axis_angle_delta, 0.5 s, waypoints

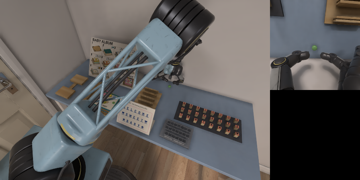R 802 -245 849, 8 3 -100, 10 99 3, 31, tips 0 -28 158, 30 125 157, 0 26 160, -30 123 159. Base. Camera 51 -281 1540, 63 26 -73, 34 -94 -4

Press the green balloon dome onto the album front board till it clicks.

position: 0.2 0.0 -3.6; thumb: 0.0 0.0 -0.1; index: 0.0 0.1 -0.1; middle: 0.0 0.0 0.0; ring: 0.0 0.3 -0.3
base: 0.0 0.0 0.0
